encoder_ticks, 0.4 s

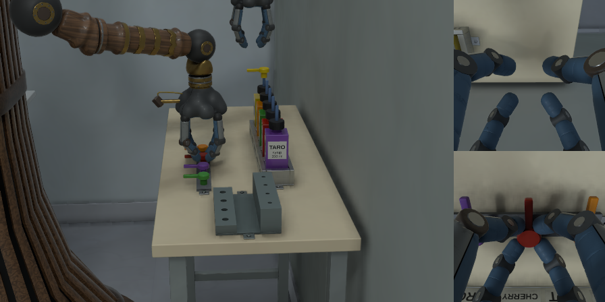R joints -25 -1 -5 80 0 -78 -15, 457 -24 38, 1 0 -100, 71 71 0, 23, tips 0 -20 178, 20 0 178, 0 22 178, -22 0 177. L joints 26 15 -10 90 3 -105 -61, 618 413 247, -1 0 -100, -70 71 0, 50, tips 0 35 178, 35 0 178, 0 -35 178, -35 1 178. Torso joints 713. Base. Camera 458 -1734 656, 3 94 -34, 100 -4 -1
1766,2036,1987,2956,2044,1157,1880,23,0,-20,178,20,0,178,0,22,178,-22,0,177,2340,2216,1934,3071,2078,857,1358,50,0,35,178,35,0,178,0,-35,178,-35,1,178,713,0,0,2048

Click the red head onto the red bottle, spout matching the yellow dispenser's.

1772,2034,1991,3012,2044,1104,1871,8,0,1,165,-12,0,157,0,-9,158,8,0,158,2340,2217,1934,3070,2078,857,1358,50,0,35,179,36,0,178,0,-35,178,-35,0,178,713,0,0,2048
